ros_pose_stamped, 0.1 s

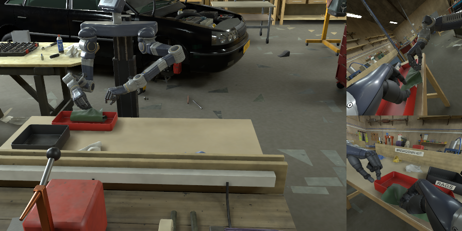R 489 -121 892, 10 57 -81, 95 17 24, 0, tips 14 41 125, 19 54 127, 4 51 125, -13 47 122, -28 49 110. L 500 9 923, 9 -48 -87, -35 81 -48, 5, tips 15 -32 124, 15 -62 125, 7 -43 74, -10 -40 66, -22 -39 60. Base. Camera 2424 521 1744, -90 -5 -43, -5 100 -1
right_pose: {position: {x: 0.4890, y: -0.1214, z: 0.8923}, orientation: {x: -0.583, y: -0.752, z: -0.271, w: 0.142}}
right_gripper: {position: 0.0000}
right_thumb: {thumb_x: 0.0143, thumb_y: 0.0411, thumb_z: 0.1250}
right_index: {index_x: 0.0187, index_y: 0.0539, index_z: 0.1265}
right_middle: {middle_x: 0.0038, middle_y: 0.0506, middle_z: 0.1253}
right_ring: {ring_x: -0.0127, ring_y: 0.0474, ring_z: 0.1218}
right_little: {little_x: -0.0279, little_y: 0.0488, little_z: 0.1096}
left_pose: {position: {x: 0.5003, y: 0.0093, z: 0.9233}, orientation: {x: 0.183, y: -0.951, z: 0.251, w: 0.002}}
left_gripper: {position: 0.0055}
left_thumb: {thumb_x: 0.0151, thumb_y: -0.0320, thumb_z: 0.1244}
left_index: {index_x: 0.0154, index_y: -0.0616, index_z: 0.1252}
left_middle: {middle_x: 0.0066, middle_y: -0.0433, middle_z: 0.0740}
left_ring: {ring_x: -0.0101, ring_y: -0.0400, ring_z: 0.0659}
left_little: {little_x: -0.0217, little_y: -0.0387, little_z: 0.0597}
base: {forward: 0.0000, left: 0.0000, turn_left: 0.000}

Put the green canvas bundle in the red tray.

right_pose: {position: {x: 0.4886, y: -0.1215, z: 0.8924}, orientation: {x: -0.583, y: -0.753, z: -0.271, w: 0.142}}
right_thumb: {thumb_x: 0.0173, thumb_y: 0.0673, thumb_z: 0.1135}
right_index: {index_x: 0.0193, index_y: 0.0358, index_z: 0.1194}
right_middle: {middle_x: 0.0044, middle_y: 0.0446, middle_z: 0.1225}
right_ring: {ring_x: -0.0127, ring_y: 0.0479, ring_z: 0.1218}
right_little: {little_x: -0.0278, little_y: 0.0487, little_z: 0.1096}
left_pose: {position: {x: 0.5095, y: 0.0130, z: 0.9254}, orientation: {x: 0.119, y: -0.966, z: 0.230, w: -0.009}}
left_gripper: {position: 0.0057}
left_thumb: {thumb_x: 0.0151, thumb_y: -0.0321, thumb_z: 0.1244}
left_index: {index_x: 0.0149, index_y: -0.0614, index_z: 0.1252}
left_middle: {middle_x: 0.0065, middle_y: -0.0433, middle_z: 0.0741}
left_ring: {ring_x: -0.0102, ring_y: -0.0400, ring_z: 0.0658}
left_little: {little_x: -0.0214, little_y: -0.0386, little_z: 0.0597}
